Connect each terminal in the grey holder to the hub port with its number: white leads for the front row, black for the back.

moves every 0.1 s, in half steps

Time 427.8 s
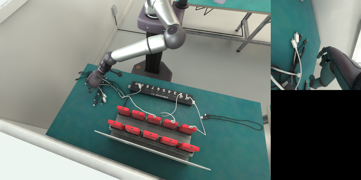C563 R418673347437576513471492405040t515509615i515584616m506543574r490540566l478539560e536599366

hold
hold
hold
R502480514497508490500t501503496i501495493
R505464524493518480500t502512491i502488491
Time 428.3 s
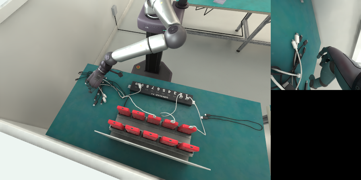C563 R419672347437577513470492405038t515510615i515583615m506543574r490540566l478539560e537597366

R506450532489526472500t502512492i502489493e457368508
R509448532486530465500t501509495i501490498e449348519
R510452527484532464500t501507498i501489500
R512456521482534464500t501508500i501495500
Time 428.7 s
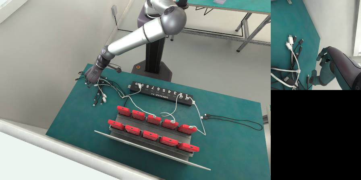C563 R421666352452587515456491411018t517523607i517568608m506543574r490540566l478539560e530577368

R513468512479534465500t501507500i501495500
R514480505478534466500i500499500
R512498497477534468500t499497499i500496499m500500499r500500499l500500499
R509512492475534469500t500499500i500498500m500501500r500499500l501500500
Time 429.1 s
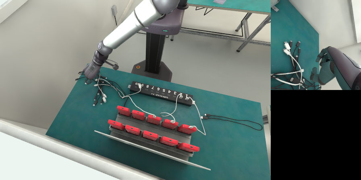C563 R423663353471595512439491421009t517529606i518564608m506543574r490540566l478539560e521560374

R507526490473534470500t500502500i500499500m500500501
R504536491471534471500m500500501
R502548494470532473500t500502499i500497499m500500499r500501499
R500554497473530475500t500501500i500499500m500500499r500501500e461532489
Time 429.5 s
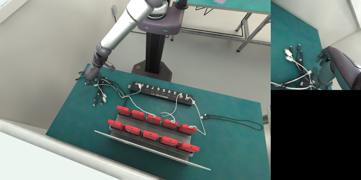C563 R425668351487599502425491435007t517531606i518562608m506543574r490540566l479539560e512556376

R500546500480522483500m500500501e475532487
Ri500501500m500500501
hold
hold
